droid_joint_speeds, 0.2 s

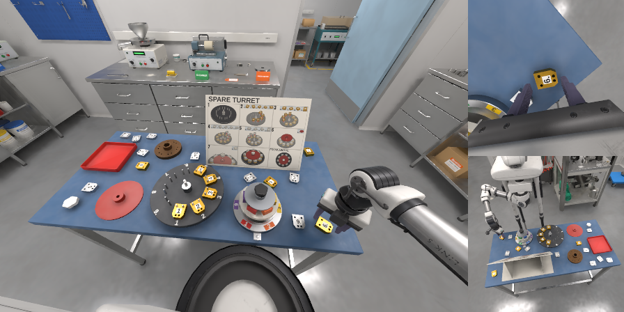R joints 112 105 -92 132 -80 79 50, 488 -256 42, 0 1 -100, -53 -85 -1, 58. Torso joints 608. Base. Head 8 46. Camera 250 11 551, 69 10 -72, 14 -99 0

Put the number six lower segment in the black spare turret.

[-0.05, -0.06, -0.14, -0.04, -0.13, -0.06, 0.03, 0.47, 0.000, 0.000, 0.000, 0.00, 0.00, 0.00]
